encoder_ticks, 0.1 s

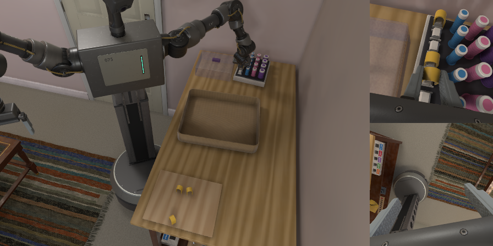R joints -18 139 29 107 -75 44 133, 431 -426 472, 0 0 -100, 0 -100 0, 110. L joints 68 119 -134 94 -47 -30 31, -163 780 94, -53 40 -74, 60 80 0, 27. Torso joints 858. Base. Camera 1152 -29 1194, -63 19 -75, 29 96 1
1843,3628,2375,3265,1189,2547,3564,110,2827,3406,521,3113,1514,1706,2404,27,858,0,0,2048

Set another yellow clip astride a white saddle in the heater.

1844,3629,2374,3262,1187,2549,3560,110,2857,3398,489,3100,1522,1701,2402,21,856,0,0,2048
